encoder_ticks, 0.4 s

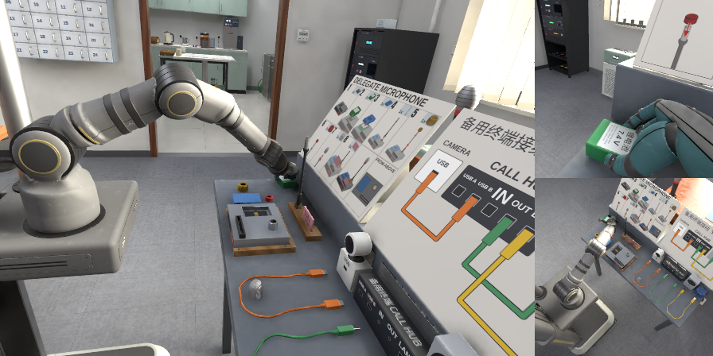R joints 0 58 25 78 -121 -10 136, 612 277 823, -7 59 -80, 99 13 0, 20, tips 13 24 104, 12 77 106, 5 37 55. Torso joints 508. Base. Camera 331 -649 1266, 22 88 -42, 98 -20 8
2043,2706,2330,2936,670,1935,3595,20,13,24,104,12,77,106,5,37,55,508,0,0,2048

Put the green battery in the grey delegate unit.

2148,2525,2352,3115,690,1853,3553,6,15,44,97,14,55,105,5,38,52,508,0,0,2048
